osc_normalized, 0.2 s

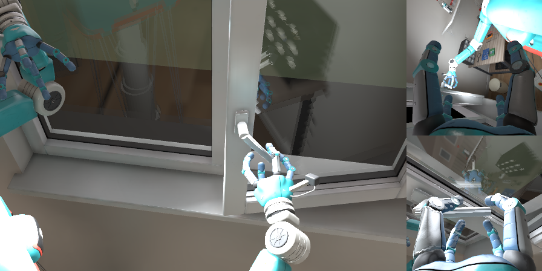R 648 -166 1311, 50 87 -1, -16 8 -98, 52, tips 0 -33 123, 32 0 123, 0 32 123, -32 0 123. L 300 171 1491, -10 -93 -36, -99 14 -9, 126, tips 0 73 123, 73 0 123, 0 -73 123, -73 0 123. Camera 172 -597 2122, 38 53 -76, 81 -59 -1

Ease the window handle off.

[0.007, -0.011, -0.002, -0.003, -0.015, 0.000, 0.32, 0.000, 0.016, 0.000, -0.014, 0.000, 0.000, 0.000, -0.014, 0.000, 0.014, 0.000, 0.000, 0.000, 0.000, 0.000, 0.000, 0.000, 0.000, -1.00, 0.000, 0.000, 0.000, 0.000, 0.000, 0.000, 0.000, 0.000, 0.000, 0.000, 0.000, 0.000]
